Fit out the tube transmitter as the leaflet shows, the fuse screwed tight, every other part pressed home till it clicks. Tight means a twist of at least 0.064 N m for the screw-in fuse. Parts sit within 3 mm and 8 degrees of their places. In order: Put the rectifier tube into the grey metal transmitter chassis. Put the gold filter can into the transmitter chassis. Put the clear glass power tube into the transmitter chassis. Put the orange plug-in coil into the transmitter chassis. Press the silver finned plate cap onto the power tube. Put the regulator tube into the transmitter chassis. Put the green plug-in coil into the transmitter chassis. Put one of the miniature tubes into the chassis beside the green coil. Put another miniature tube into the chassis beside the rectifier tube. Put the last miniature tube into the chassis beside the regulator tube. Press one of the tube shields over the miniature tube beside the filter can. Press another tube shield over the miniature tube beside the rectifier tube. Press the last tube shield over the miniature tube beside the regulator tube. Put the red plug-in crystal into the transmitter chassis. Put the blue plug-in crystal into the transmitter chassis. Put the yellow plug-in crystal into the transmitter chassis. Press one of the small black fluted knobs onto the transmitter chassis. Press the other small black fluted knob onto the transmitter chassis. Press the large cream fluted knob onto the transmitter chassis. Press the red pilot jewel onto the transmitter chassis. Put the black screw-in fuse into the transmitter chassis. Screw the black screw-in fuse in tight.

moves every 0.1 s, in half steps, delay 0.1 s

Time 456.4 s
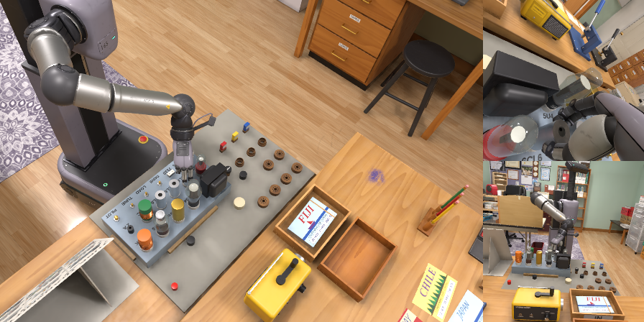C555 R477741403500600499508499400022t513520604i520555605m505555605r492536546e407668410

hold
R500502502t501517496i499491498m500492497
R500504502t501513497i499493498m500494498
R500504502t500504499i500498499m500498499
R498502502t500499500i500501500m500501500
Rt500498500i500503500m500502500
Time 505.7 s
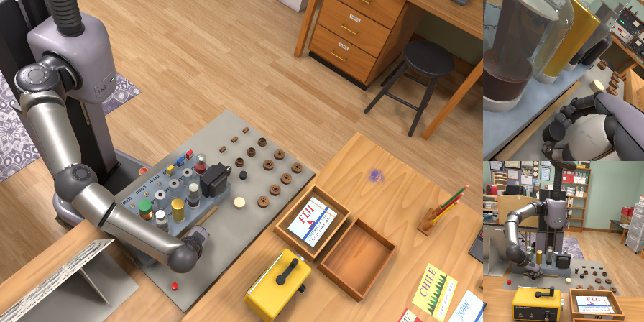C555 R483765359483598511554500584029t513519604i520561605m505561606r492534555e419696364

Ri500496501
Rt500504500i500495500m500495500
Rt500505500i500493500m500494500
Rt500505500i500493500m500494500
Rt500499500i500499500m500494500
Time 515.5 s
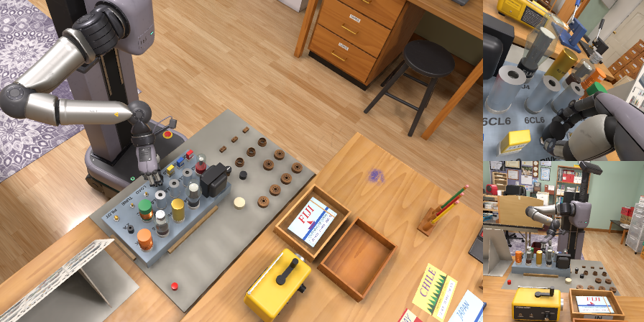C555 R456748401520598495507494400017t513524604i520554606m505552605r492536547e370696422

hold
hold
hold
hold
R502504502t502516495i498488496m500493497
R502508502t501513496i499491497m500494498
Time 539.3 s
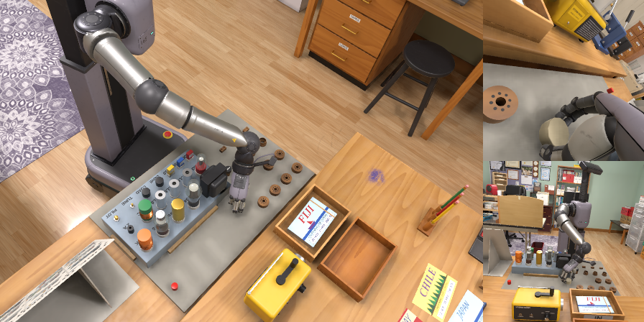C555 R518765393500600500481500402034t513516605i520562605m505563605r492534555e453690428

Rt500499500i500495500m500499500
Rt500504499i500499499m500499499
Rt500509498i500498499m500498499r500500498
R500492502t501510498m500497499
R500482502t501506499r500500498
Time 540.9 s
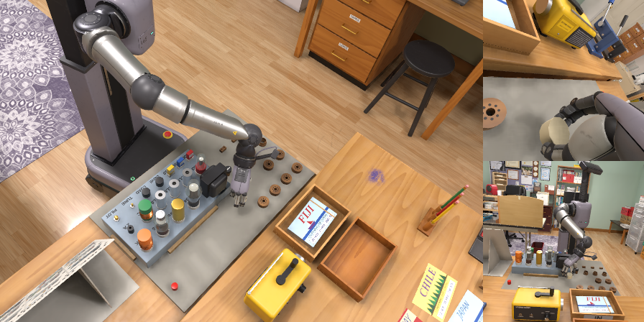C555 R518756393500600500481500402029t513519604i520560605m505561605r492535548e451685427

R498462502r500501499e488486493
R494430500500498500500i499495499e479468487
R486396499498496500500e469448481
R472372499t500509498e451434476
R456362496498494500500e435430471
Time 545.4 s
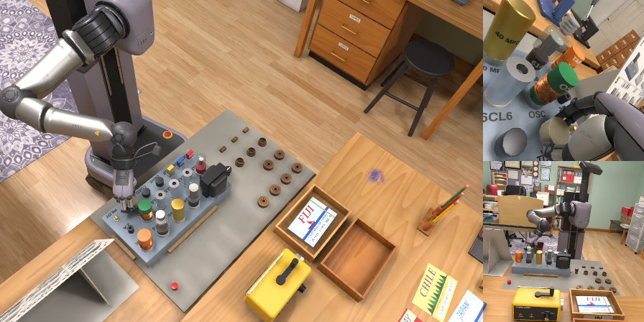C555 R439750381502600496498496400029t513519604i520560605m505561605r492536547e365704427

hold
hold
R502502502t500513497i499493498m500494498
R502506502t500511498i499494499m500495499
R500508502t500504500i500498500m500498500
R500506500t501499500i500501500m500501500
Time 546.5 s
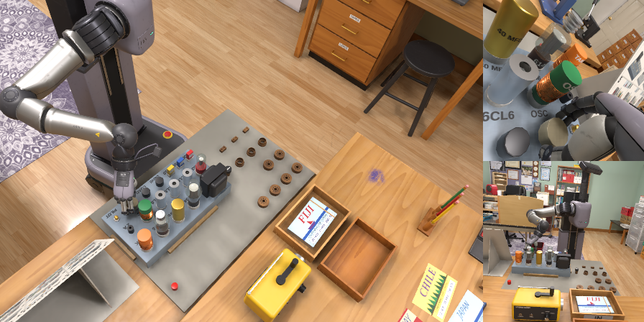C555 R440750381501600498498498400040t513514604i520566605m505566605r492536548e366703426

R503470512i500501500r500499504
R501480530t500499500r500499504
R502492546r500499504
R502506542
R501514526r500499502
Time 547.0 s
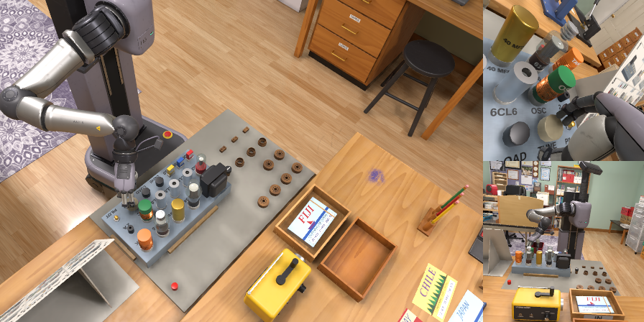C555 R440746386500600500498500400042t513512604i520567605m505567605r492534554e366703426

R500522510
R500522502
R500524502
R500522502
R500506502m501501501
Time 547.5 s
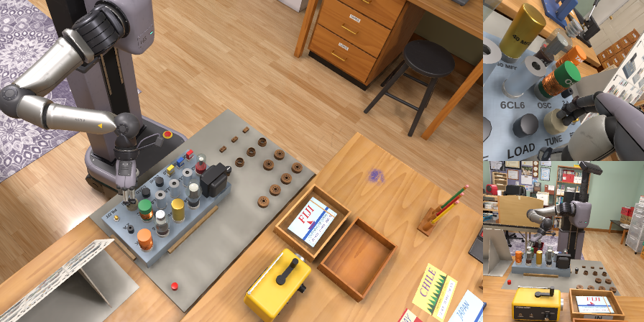C555 R440748388501600498498498400042t513512604i520567605m505567604r492533555e365704427

R500492498
R501488476
R500488456m500500501
R502498458
R501512474
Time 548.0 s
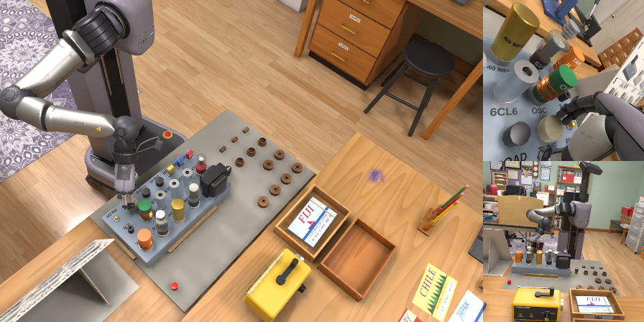C555 R440747383500600500498500400043t513512604i520567605m506568606r492533555e366703426

R501522488t500506500i500497500m500497499
R500526496t499503500m500496499
R500522500t499505500i500495500m500495500
R500514502t500504500i500495500m500496500
R502508502t500504500i500495500m500495500
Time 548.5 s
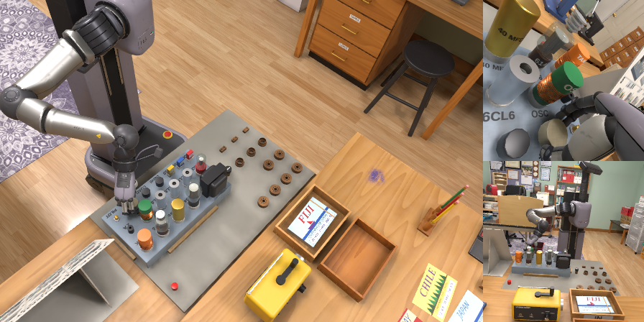C555 R440751381500600500498500400034t512516604i520563605m505563605r492533555e367702425

Rt500498500i500495500m500495500
Rt500502500i500499500m500499500e500508502
R500502502t501510498i500497499m500497499r500500499
Rt501516497i499494499m500494498r500500497
R500498502t501517496i499492498m500492497
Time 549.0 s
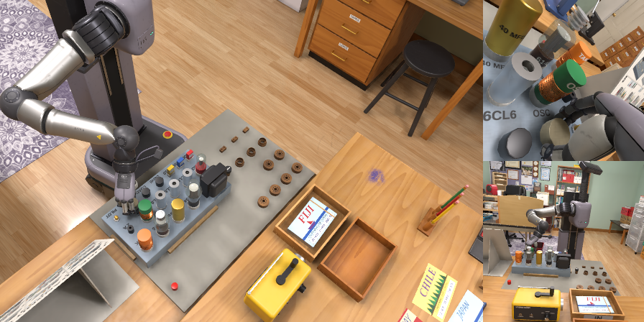C555 R440752381500600500498500400030t513518604i520560605m505561605r492534555e367703425

R502494502t501516496i499490498m500491497
R502488502t501516496r500500498
R502488502r500500498
Rr500500498
hold
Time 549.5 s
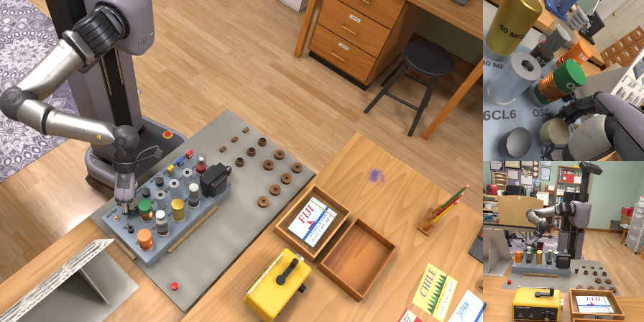C555 R440752381500600500498500400028t513519604i520559605m506560605r492534551e367704426

Rr500500498
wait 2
R502494502t500509498i499495499m500496499
R502498502t500501500i500501500m500499500r500500501
R502500502t500499500i500502500m500501500
Rt500498500i500503500m500503500
R500498502t500497500i500504500m500504500
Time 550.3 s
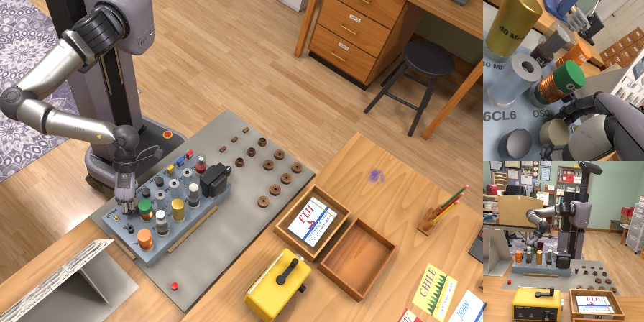C555 R440751381500600500498500400032t512516605i520561605m506562605r492534550e367703425

R500492502t500494500i500506500m500506500r500500502
R498472502t500495500m500504500r500500503
R500448502t500497500r500500504
R500424502r500500503
R502408502r500500502
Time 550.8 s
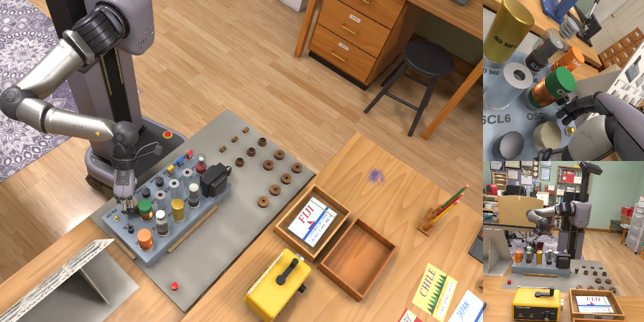C555 R440746381500600500498500400043t512511605i520567605m506567605r492533553e367703426

R500408502
R500418502r500500501
R500444502t500501500
hold
hold
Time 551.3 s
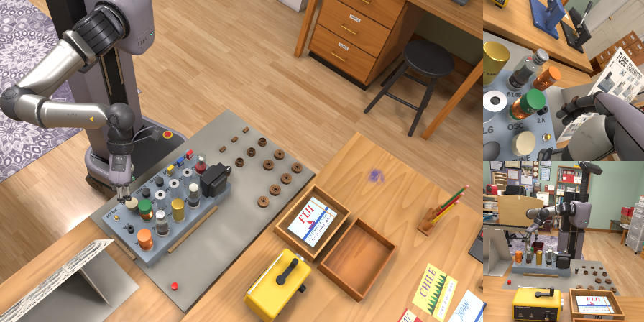C555 R440730381500600500498500400043t512511605i520567605m506567605r492533555e368702424

hold
hold
B503497500
B513489500
B525481500
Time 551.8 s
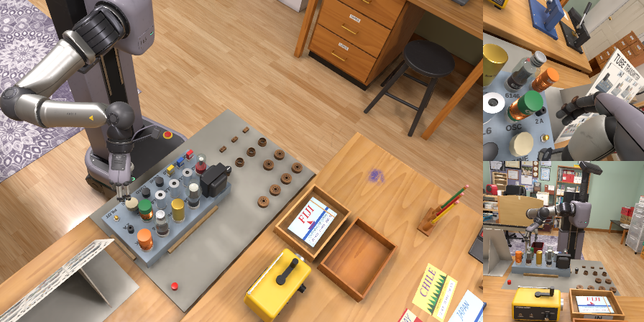C555 R440729379500600499498499400043t512512605i520567605m506567605r492533555e369702421

B531476500
B529477500
B519484500
hold
hold
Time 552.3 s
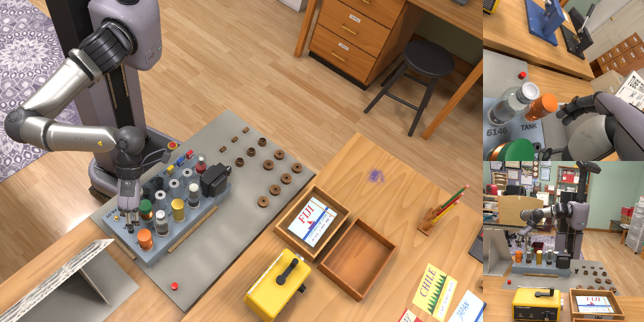C555 R448730364500600501498501400043t512512605i520567605m506567605r492533555e376702408

hold
hold
hold
hold
hold
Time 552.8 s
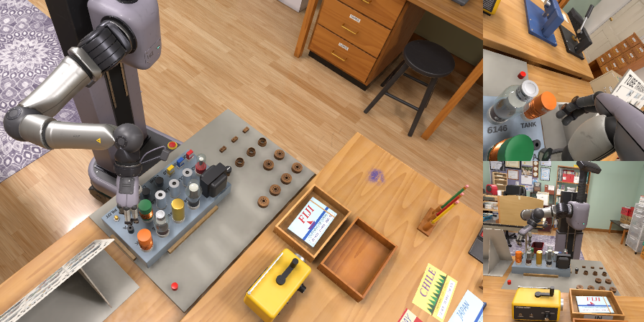C555 R447730365500600500498500400043t512512605i520567605m506567605r492533555e375702408

R510488492500498500500t500503500i500497500m500497500
R521480475500494500500t500505500i500495500m500495500
R542480446500486500500t500502500i500498500m500497500
R560488419500478500500t501506499i500497499m500497499
R574500401500470500500t500502500i500498500m500498500
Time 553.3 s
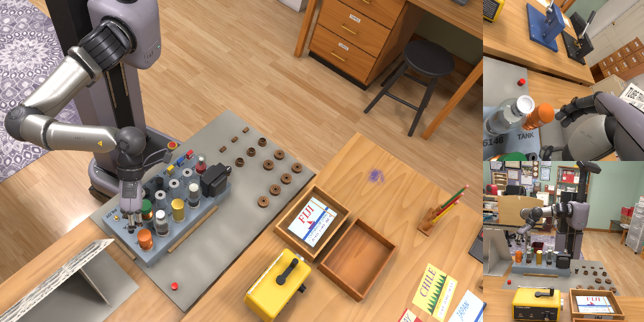C555 R453727358500600501505501400035t513515605i520563605m506563605r492533555e380697404

R581512392498466500500t500506499i499496499m500497499
R579530394498464500500t500499500i500499500m500499500
R574546403498464498500t500499500
R562564415498466498500
R551580430498468498500
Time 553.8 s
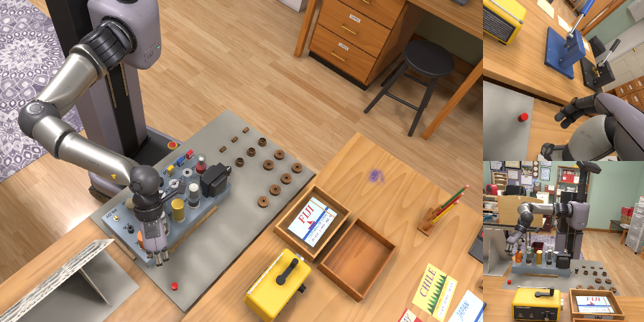C555 R467733338499600501527501404031t513518604i520561605m506561605r492533555e393685398

R538598446496470498500
R528608461496472498500
R517600477498476498500
R508580490498484498500
R502550498498490498500
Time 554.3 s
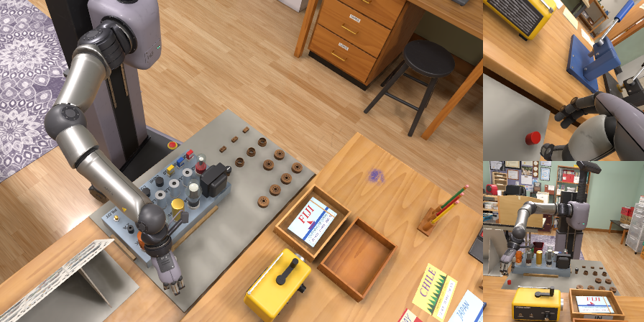C555 R474753328499600500546501411031t513517604i520561605m506561605r492533555e409683395

hold
hold
R500500502500500500500
R500500502
hold
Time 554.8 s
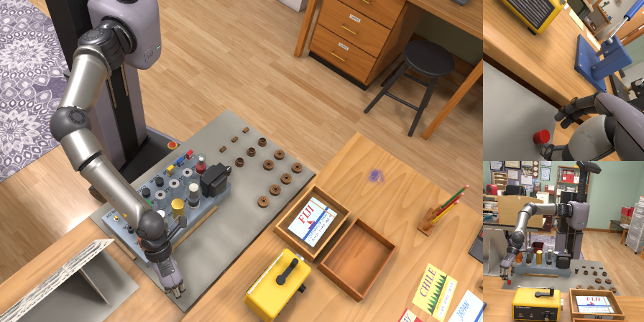C555 R474758328500600500549500413031t513517604i520561605m506561605r492533555e411684395

hold
R500514502t500502500
R500528502t500507499i499498500m500498500r500501498
R500536502t500501500i500501500m500500501r500501500
R500532502t500504500i500498500m500498500
R500524502t500501500i500498500m500497500r500500501
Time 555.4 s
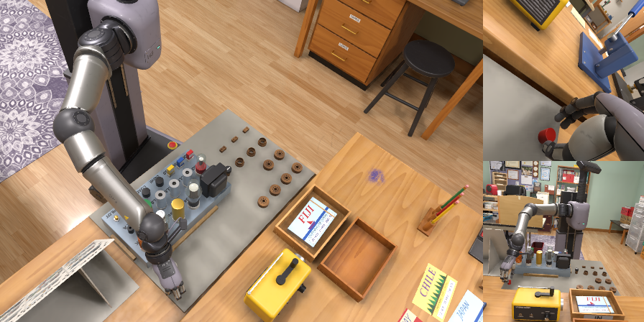C555 R474762328500600500548500412027t513521604i520561605m506561605r492534554e414686395

R500514502t500503500i500496500m500495500
R498508502t500503500i500496500m500495500
Ri500496500m500495500
Rt500503500i500496500m500495500
Rt500503500i500496500m500495500
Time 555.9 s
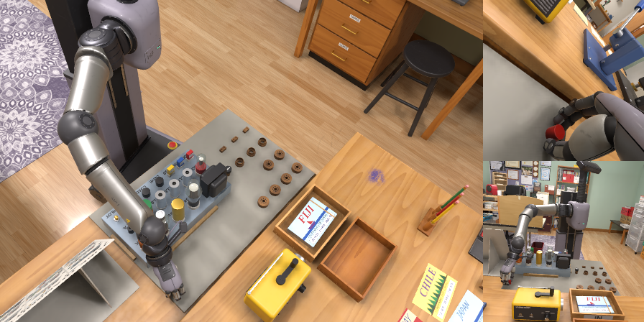C555 R474765328500600500548500412019t513524604i520556605m506555605r492534555e415687395

Rt500503500i500496500m500495500
Rt500499500i500496500m500499500
R500492502i500496500
R500484502t500501500i500501500m500498499
R500468502t500507499i500500499m500496499
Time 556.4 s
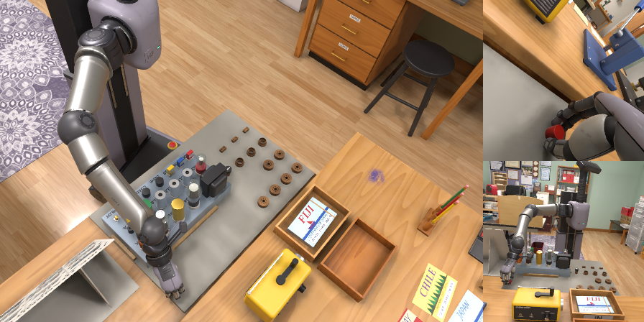C555 R474765328500600500548500413014t513524604i520550605m506551606r492534555e415686395

R500456504t501508498i500499499r500500497
R500454504t500505499
R500460504t500505499
Ri499497500r500500498
R500486502m499496498r500500498
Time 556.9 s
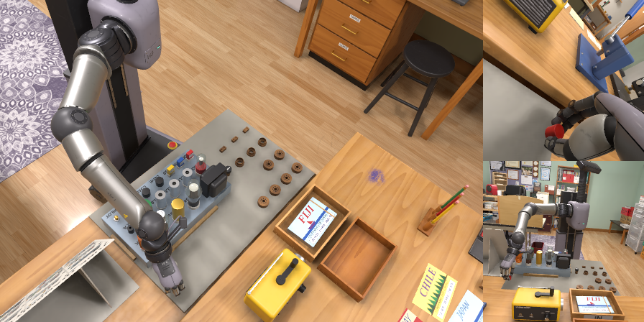C555 R474758328500600500548500412012t513526604i520551605m506550606r492534552e412684395

Rr500500498e494506500
hold
hold
Rt500506498m500497499r500501499
hold
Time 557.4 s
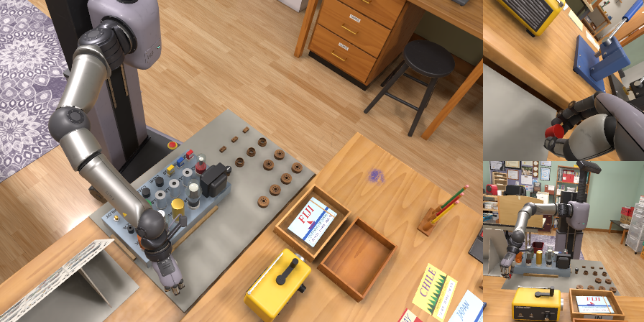C555 R474756328500600500548500413012t513526605i520551605m505549605r492534550e411684395

R498486502
R498464504
R490432510
R479402523498502498500
R462388540498504498500
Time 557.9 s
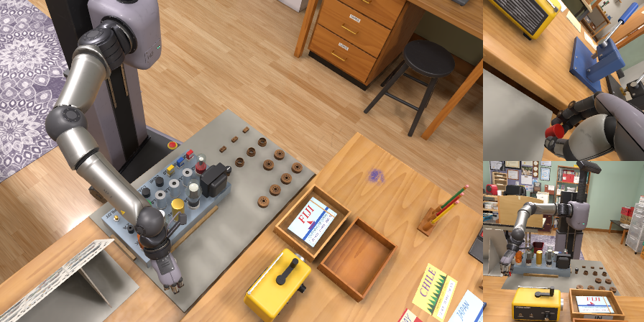C555 R474752328500600500548500412011t513526604i520551606m505549605r492535549e408683395

R441394559498504496500t499506499i500497499
R423412577498504496500r500500499
R408436592498504496500t500508498i499496498m500496498
R398458601496506498500r500501498e389606567
R393476605496506498500
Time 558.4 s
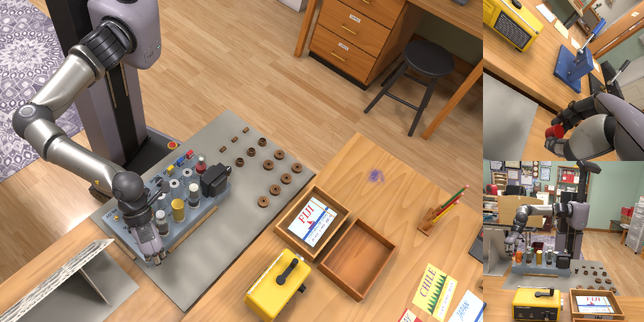C555 R460731342503600498546496411011t512526604i520551605m505549605r492535548e380697404

R389494605496506498500
R389512605498506498500
R396534599498506498500
R412558586
R435574565500504500500
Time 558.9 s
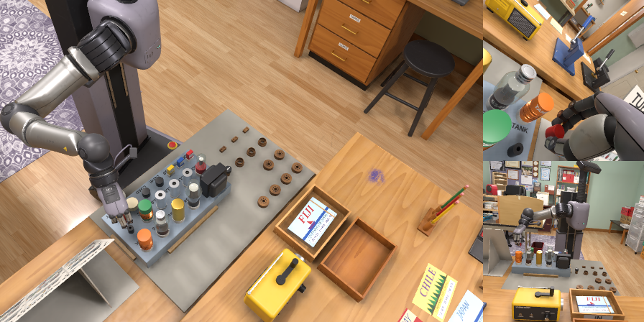C555 R439731362506600495542493410011t513526604i519551605m505549605r492536547e365712422

R460580542e457504572
R479570523t500505498i500498499m500498499e468482541
R492550510r500500501e477472517
R498530504t500505499r500499501e488478505
Ri500497500m500497499
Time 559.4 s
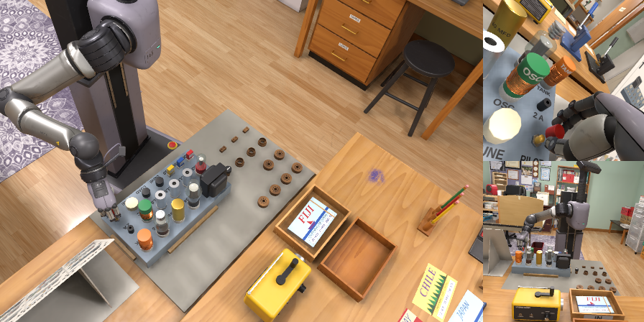C555 R430746370506600494540493409011t513526604i520551605m505549605r492536547e356714436

hold
hold
hold
R502500500502500496500
R502502500504500494500
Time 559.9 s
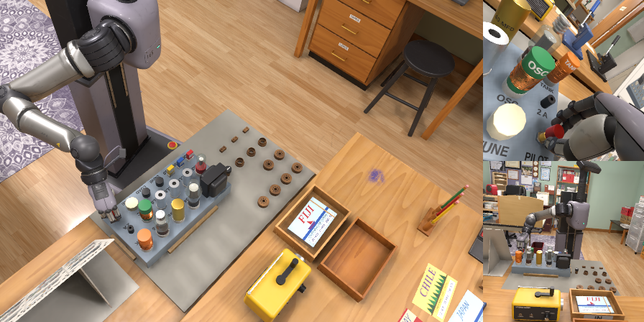C555 R430748370506600494540493409012t512526604i520551605m505549605r492535548e355713436

R502506500
R502508500
R502512502502500500500
R502512502e496488496
hold
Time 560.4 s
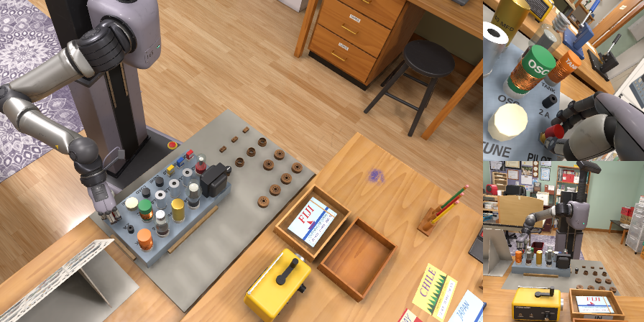C555 R430749370508600497540493409012t512526604i520551605m505549605r492535548e355713436

R502504500
hold
hold
hold
R502504502t501508498i499497499r500500501
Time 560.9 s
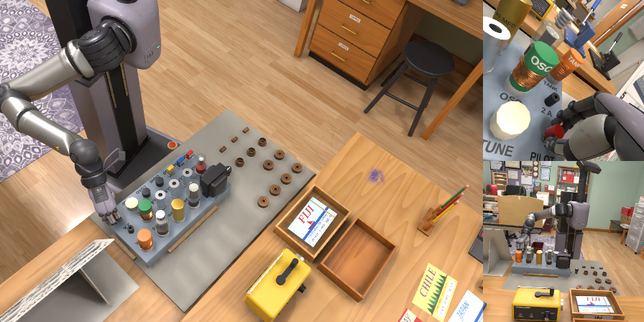C555 R430750370508600497540494409012t512526604i520551605m505549605r492535548e355712436

R502508502t501507498
Rt500502500i500499500m500499500r499500500
R502504500t500499500i500501500m500501500r500500499
Rt500497500i500502500m500502500
R502498502t500496500i500504500m500504500
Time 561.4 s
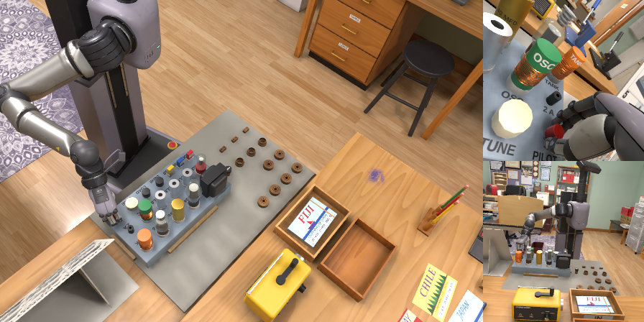C555 R430751370508600497540494409013t513525605i520552605m505550606r491535548e355712436

R504488502502500508500t500495500i500505500m500505500
R504476502507500516500t500497500i500505500m500507500r500499503
R504470504507500516500m500505500r500499505
R500472508
R495482520r500500504
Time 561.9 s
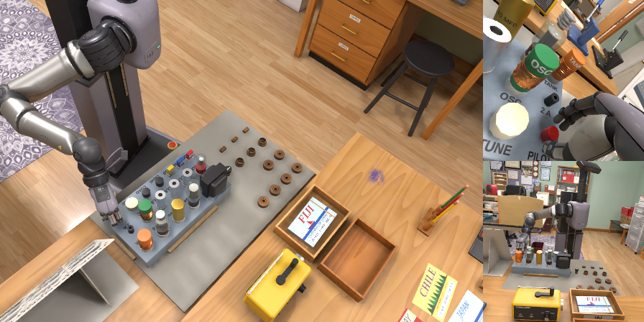C555 R430748371501600500540499409025t512521605i520558605m505558605r492534552e356710433

R489492529500500502500r500500503
R491504524
R495514514
R500522506
R500524504
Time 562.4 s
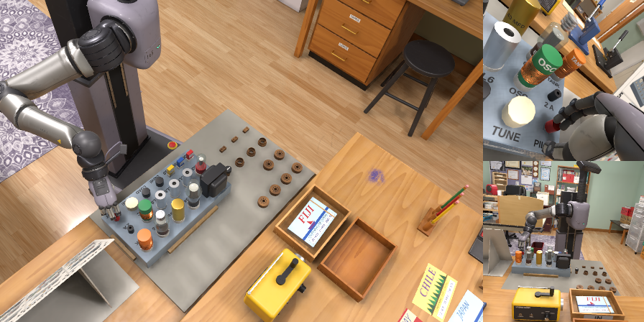C555 R429748374500600499540499409025t512520605i520558605m505558605r492534555e354709435

R500526502
R500522502
R500508502
R500492500
R507490488i500501501m500501501
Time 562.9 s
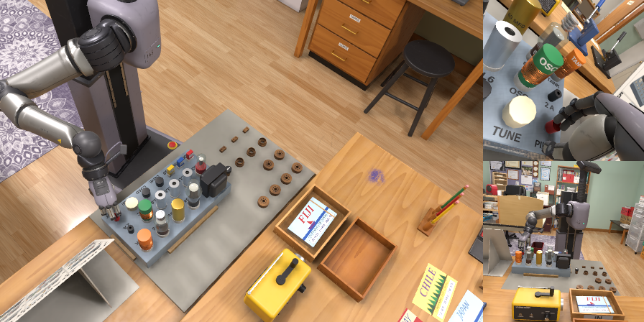C555 R429748374501600498540498409025t512520605i520558605m505558605r492534555e354709436

R513490475
R515500475
R509512484t500502500i500498500m500499500
R506522494m500498500
R502526498t500504500i500494500m500495500
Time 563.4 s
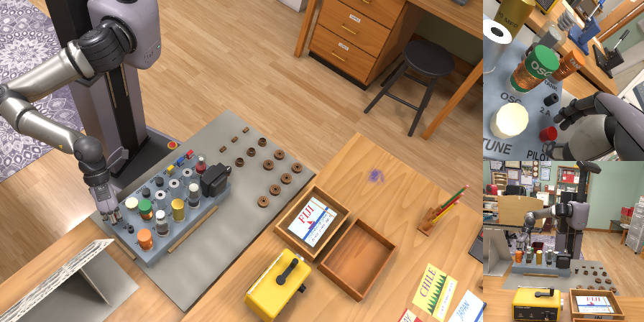C555 R430748371500600500540500409024t512521605i520558606m505558606r492534555e356708432

R502522500t500505500i500494500m500494500
R502514500t500505500i500493500m500494500
R502508502t500505500i500493500m500494500
Rt500499500i500496500m500494500
Rt500502500i500497499m500498500
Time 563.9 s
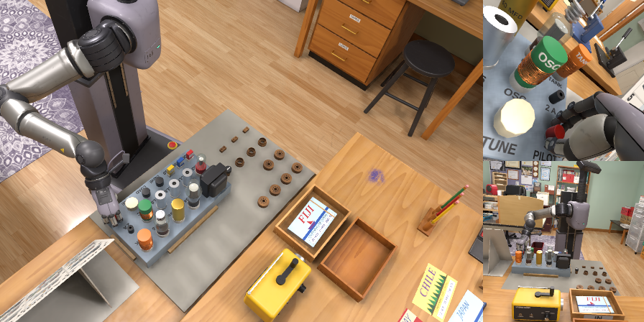C555 R430752370500600500540500409012t512526605i520550607m505550606r492534555e356709431

Rt501508498i499494498m500497498
Rt502516495i498492496m500495496r500500498
Rt503519493i498490496m499492496
R500494502r500500498
R502490502i498489496r500500498
R502490500m500492496r500500498
R502490500r500500498
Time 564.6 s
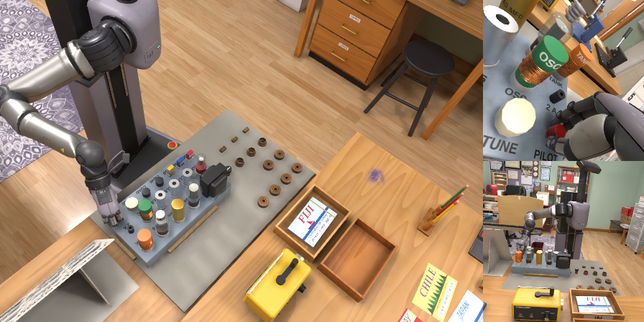C555 R430752371500600500540500409009t512528604i521550606m505550605r492534553e356709432

hold
Rr500500498
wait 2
R502496502t501509497i499495498m500496498
R502500502t500501500i500501500m500500501r500500501e502508502
R500502502t500499500i500502500m500502500
Rt500498500i500503500m500503500
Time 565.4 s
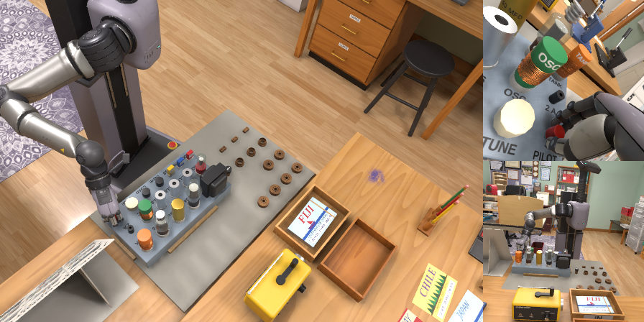C555 R430752370500600500540500409011t512526605i521550606m505550605r492534550e356709432

R500500502t500497500i500504500m500504500
R502492502t500501500i500499500m500500499
R502470502500498500500t501493500i500508500m500507500r500500501
R506442504500496500500t501490500i499511500m500511500r500500503
R521408513500492500500t501491500r500500504
